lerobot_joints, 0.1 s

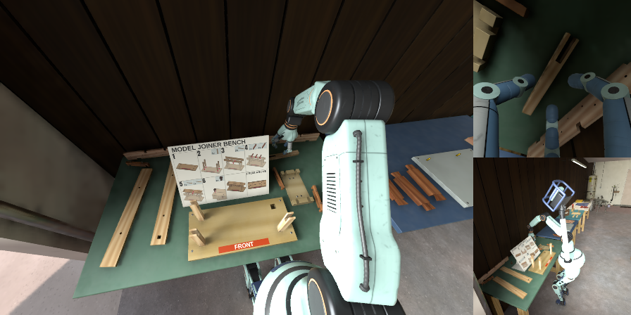R joints 14 42 80 5 50 -20, 558 -140 80, 1 3 -100, 100 5 1, 50, tips 0 -33 146, 29 16 147, -28 16 146. Torso joints 267. Base. Head -10 52. Camera 47 197 709, 61 -11 -79, -17 -99 0
{"j1.pos": 14.3, "j2.pos": 42.0, "j3.pos": 79.7, "j4.pos": 4.7, "j5.pos": 50.0, "j6.pos": -19.8, "grip.pos": 35, "thumb_x.pos": 0.0, "thumb_y.pos": -33.2, "thumb_z.pos": 146.4, "index_x.pos": 28.5, "index_y.pos": 16.0, "index_z.pos": 146.5, "middle_x.pos": -28.1, "middle_y.pos": 16.2, "middle_z.pos": 146.1, "t1.pos": 267.2, "forward.pos": 0.0, "left.pos": 0.0, "turn_left.pos": 0.0, "pan.pos": -9.9, "tilt.pos": 51.9}

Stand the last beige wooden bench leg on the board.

{"j1.pos": 13.7, "j2.pos": 43.5, "j3.pos": 79.0, "j4.pos": 3.1, "j5.pos": 48.9, "j6.pos": -18.3, "grip.pos": 35, "thumb_x.pos": 0.0, "thumb_y.pos": -33.3, "thumb_z.pos": 146.4, "index_x.pos": 28.6, "index_y.pos": 16.0, "index_z.pos": 146.4, "middle_x.pos": -28.2, "middle_y.pos": 16.1, "middle_z.pos": 146.1, "t1.pos": 267.2, "forward.pos": -0.2, "left.pos": 0.0, "turn_left.pos": 0.0, "pan.pos": -9.9, "tilt.pos": 51.9}
